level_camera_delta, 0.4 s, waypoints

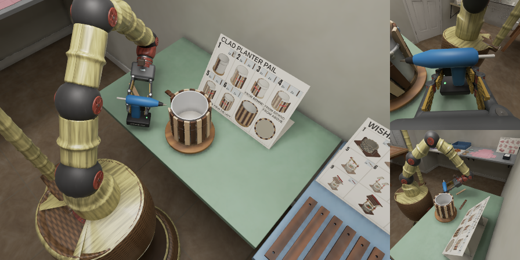R -224 871 679, -12 49 -86, -99 -16 5, 54. Base. Camera 1001, 0 83 55, 100 0 0

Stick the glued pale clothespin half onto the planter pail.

R516505593501462493499 B500500500
